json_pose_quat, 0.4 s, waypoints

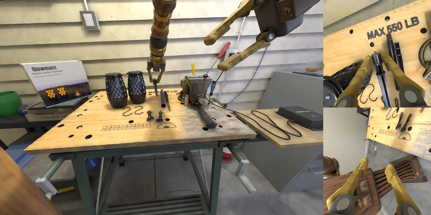R 420 125 252, -53 58 -62, 41 -46 -79, 45. L 605 486 112, 25 39 -89, 71 -70 -10, 22. Camera 159 59 253, 68 57 -46, 64 -77 -1
{"right": {"position": [0.420, 0.125, 0.252], "rotation": [0.408, -0.839, -0.323, 0.159], "gripper": 0.045}, "left": {"position": [0.605, 0.486, 0.112], "rotation": [0.138, -0.900, -0.365, -0.196], "gripper": 0.022}}

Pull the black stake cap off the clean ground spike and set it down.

{"right": {"rotation": [0.407, -0.840, -0.324, 0.158]}, "left": {"position": [0.552, 0.407, 0.199], "rotation": [0.040, -0.899, -0.376, -0.223], "gripper": 0.000}}
